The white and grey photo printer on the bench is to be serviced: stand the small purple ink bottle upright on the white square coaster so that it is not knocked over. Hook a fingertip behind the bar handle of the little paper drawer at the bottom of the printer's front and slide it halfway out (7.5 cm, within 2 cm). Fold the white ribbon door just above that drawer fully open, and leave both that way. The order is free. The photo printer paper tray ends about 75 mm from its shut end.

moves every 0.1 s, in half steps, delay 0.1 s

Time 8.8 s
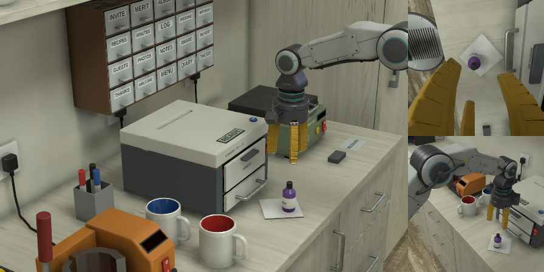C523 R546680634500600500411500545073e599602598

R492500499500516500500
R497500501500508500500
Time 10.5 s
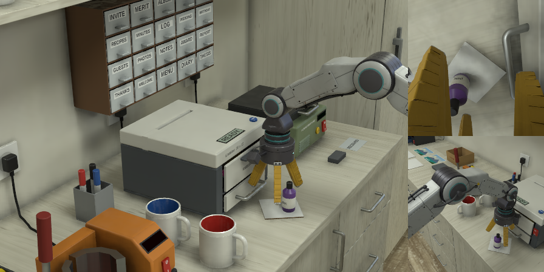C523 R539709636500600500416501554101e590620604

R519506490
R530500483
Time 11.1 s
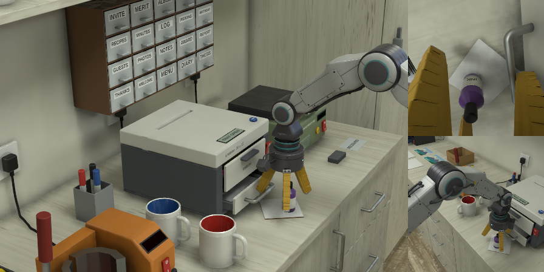C523 R546711632499600500415499553101e592613602

R527500485
R516500491
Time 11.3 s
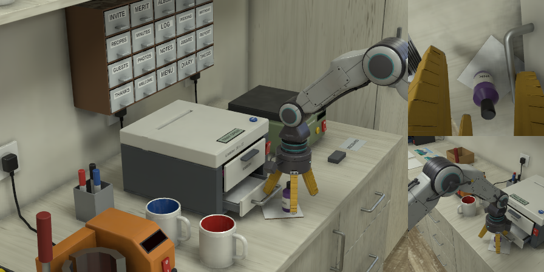C523 R550711629499600500415499553101e595609600

R508498497
R503484499
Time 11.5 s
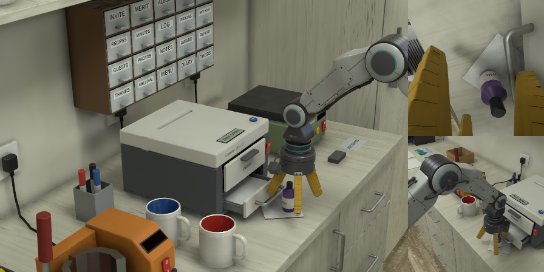C523 R551711629500600500415499553101e595608600

R502464501
R499438504
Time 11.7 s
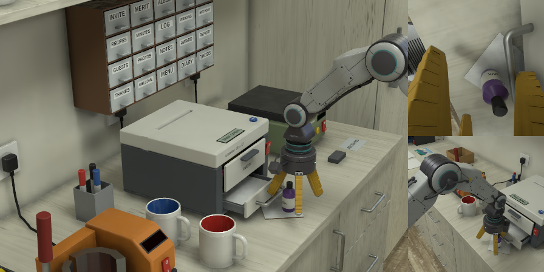C523 R552710628500600500416500554101e595608600

R496420505
R486406510
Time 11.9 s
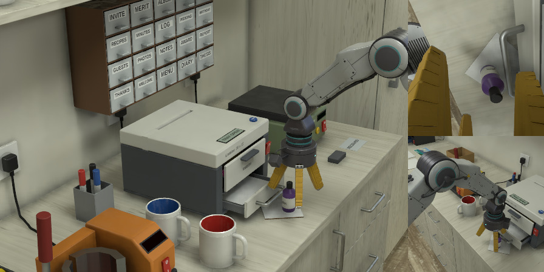C523 R551702629500600500416500554100e598603598

R475402516
R465412523
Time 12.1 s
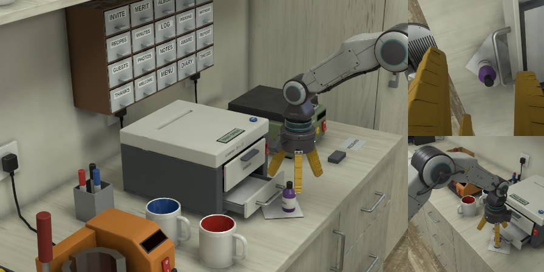C523 R549692630500600500416500554100e600601597

R459430529
R460462527
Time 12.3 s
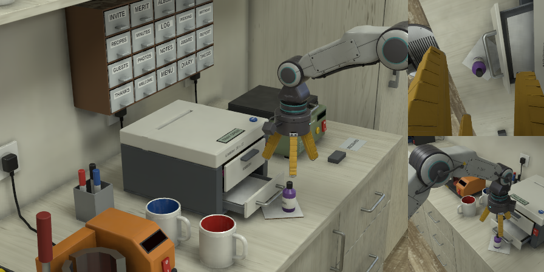C523 R546683632500600500416500554100e598603598

R466488521
R481502512
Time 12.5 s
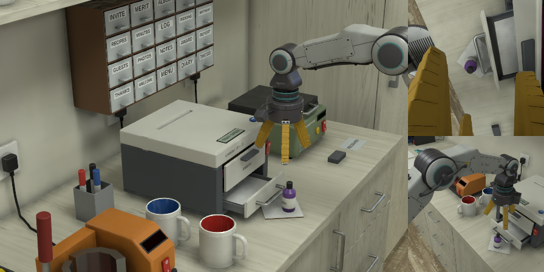C523 R541679635500600500416500554100e595608600

R493502506
hold
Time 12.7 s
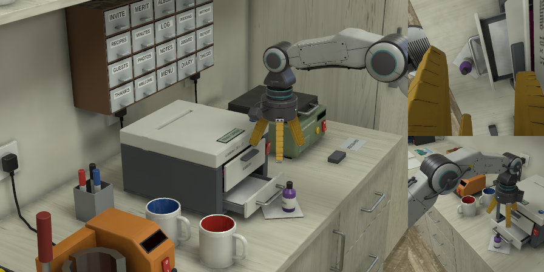C523 R540679636500600500416500554100e595609600

hold
hold
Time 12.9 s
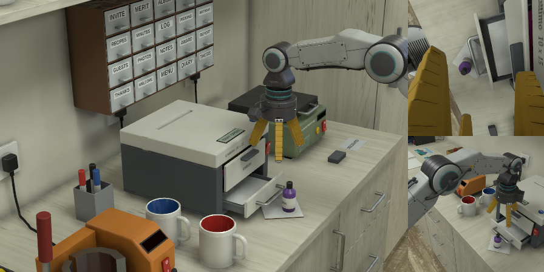C523 R539680636500600500416500554101e595609600

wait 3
R501498503
hold
hold
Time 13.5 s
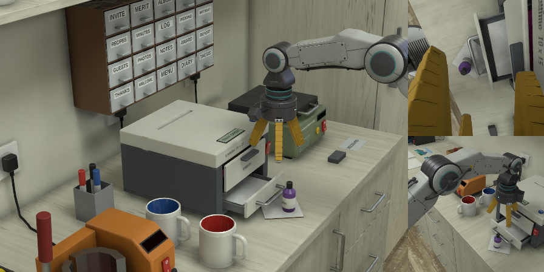C523 R539679636500600500416500554101e595609600

R502500501
R502508501
R502524501
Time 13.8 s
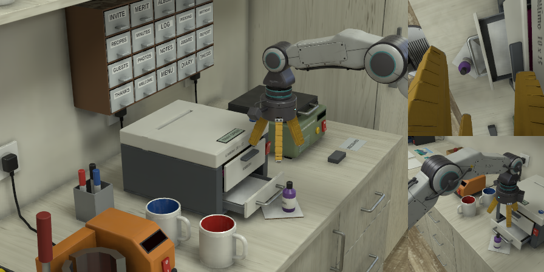C523 R539679637500600500416500554101e595609600

R502532501
R502528501
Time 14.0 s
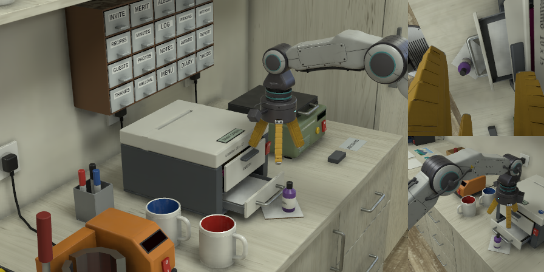C523 R540682637500600500416500554100e594610601

R505518498
R511514493
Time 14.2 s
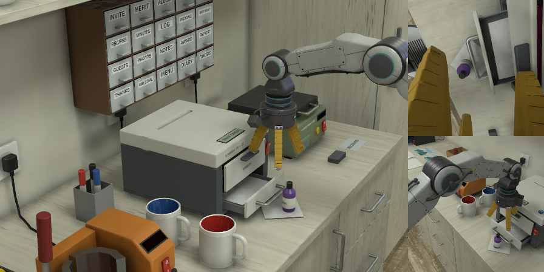C523 R539685637500600500416500554100e594610601

R519516488
R525520486
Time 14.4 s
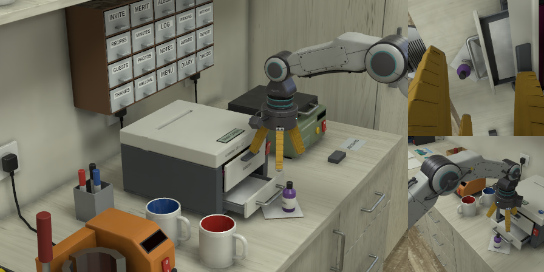C523 R540685636499600501416498554101e595609600

R527524485
R525528486
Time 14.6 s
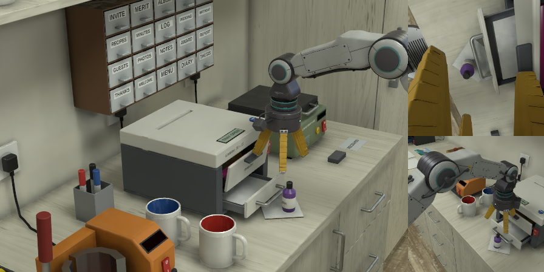C523 R543687634498600501416498554100e597605599

R522516487
R517494489
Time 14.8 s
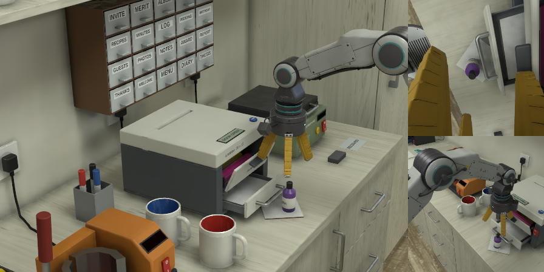C523 R545688633498600501416498554099e598604598

R508470497
R494458504
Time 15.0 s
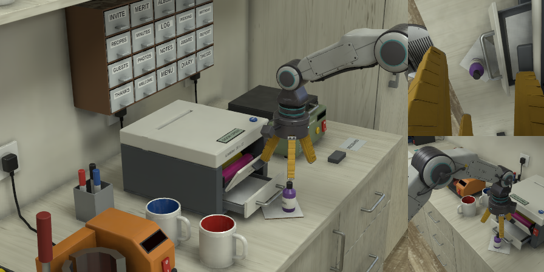C523 R547688632499600501416499554100e599602598

R479466516
R465486523
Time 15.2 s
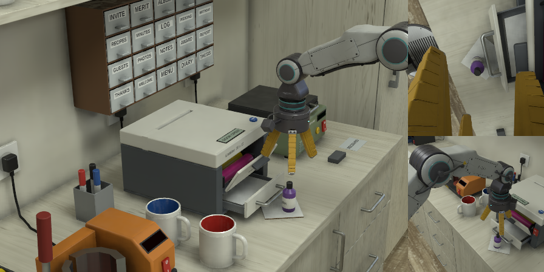C523 R546683632500600500416499554100e599603598

R467512524
R480534514
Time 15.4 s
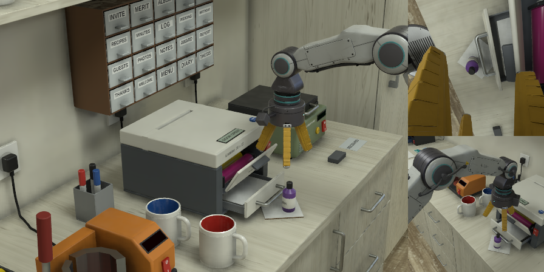C523 R543682634500600500416500554100e597605599

R500538500
R519530490
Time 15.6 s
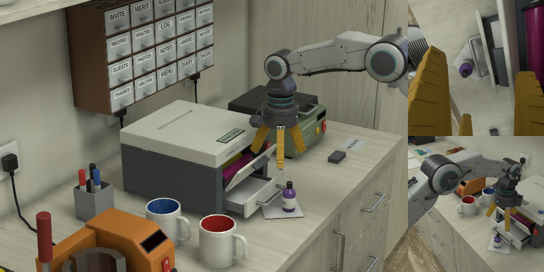C523 R540686636500600500416500554100e594610601

R527522485
R530526483
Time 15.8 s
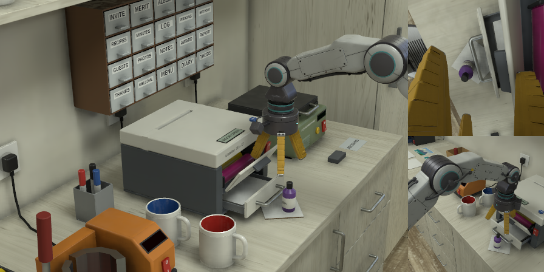C523 R542689635500600500416500553101e595608600

R525530486
R521534489
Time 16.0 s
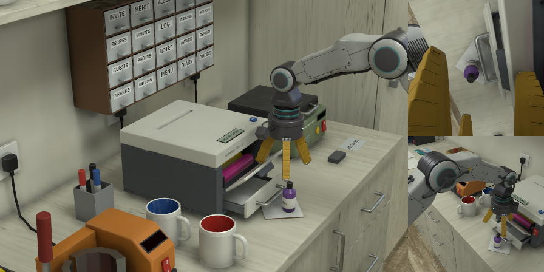C523 R545691633500600500416500554101e596606599

R515530493
R510526495
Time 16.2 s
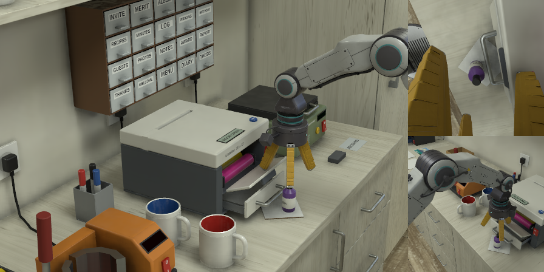C523 R547695632500600500416500554101e597605599

R505520498
R503514499
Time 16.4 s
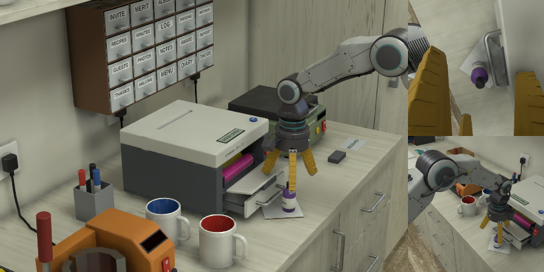C523 R548698631500600500416500554101e597605599

R503508499
hold
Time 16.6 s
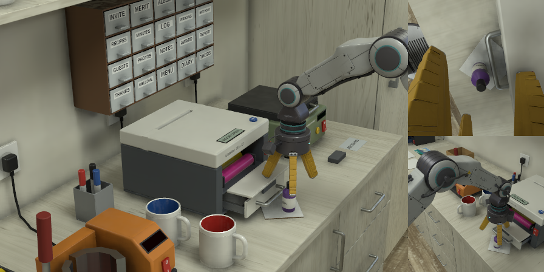C523 R548699631500600500416499554101e597606599

hold
hold
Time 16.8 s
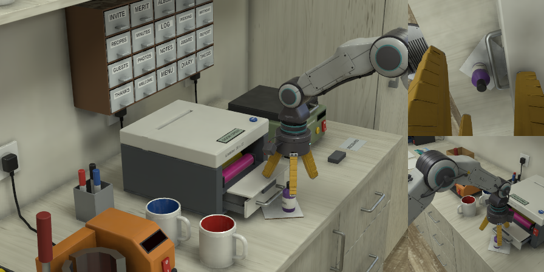C523 R548700631499600501416499554101e597605599

R502490501
R503472499
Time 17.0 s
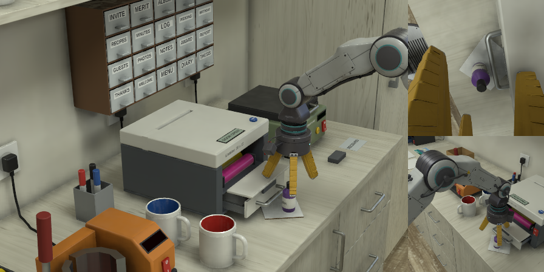C523 R548699631499600501416499554101e597605599

R505446498
R510430495
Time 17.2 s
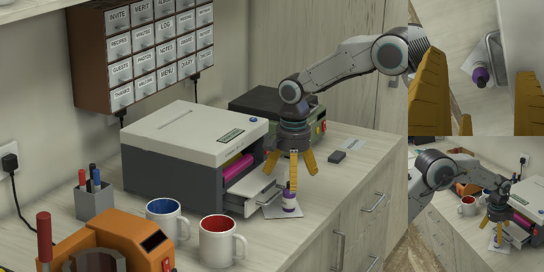C523 R548696631500600500416500554100e597604599

R521416489
R531412482
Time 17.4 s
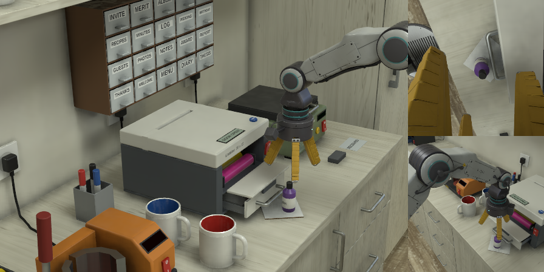C523 R550688630500600500416500554100e600601597

R534416479
R532428482
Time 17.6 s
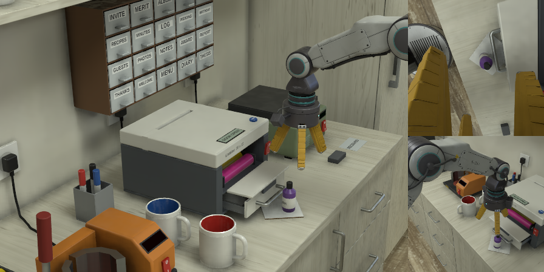C523 R554676627500600500416499554100e606592593

R524446488
R516464491
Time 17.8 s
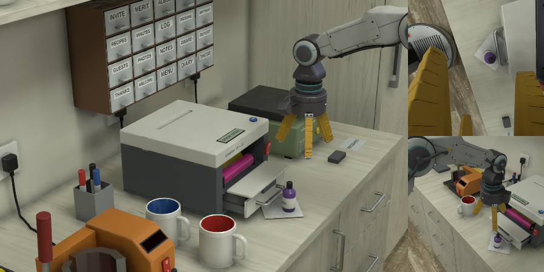C523 R556671626499600500416499554100e608590591

R508482495
hold
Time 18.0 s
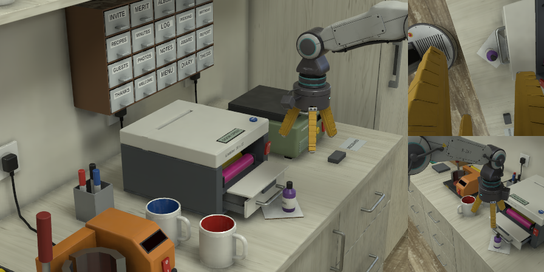C523 R558668625500600500416500554101e611588590

hold
hold
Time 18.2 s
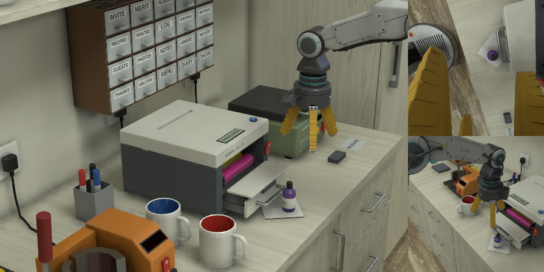C523 R558667625500600500416500554101e611588590

hold
hold
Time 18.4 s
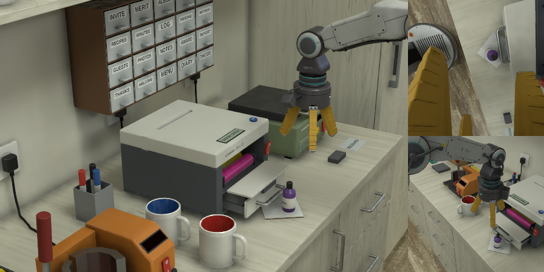C523 R558667625500600500416500554101e611588590

hold
hold
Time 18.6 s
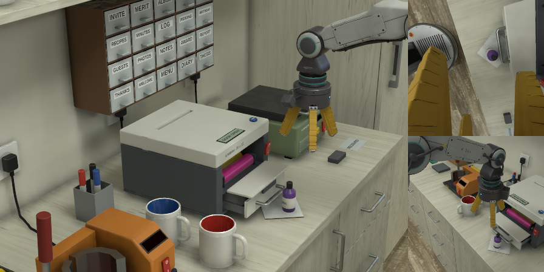C523 R558667625500600500416500554101e611588590

hold
hold
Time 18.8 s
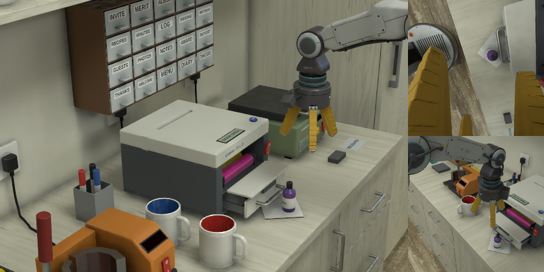C523 R558667625500600500416500554101e611588590

hold
hold
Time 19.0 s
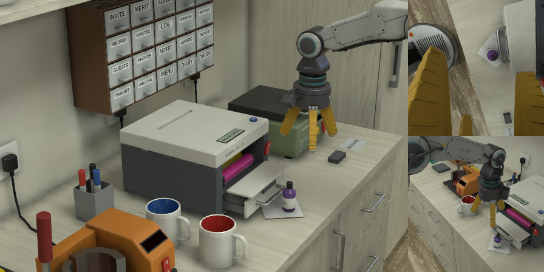C523 R558667625500600500416500554101e611588590

done
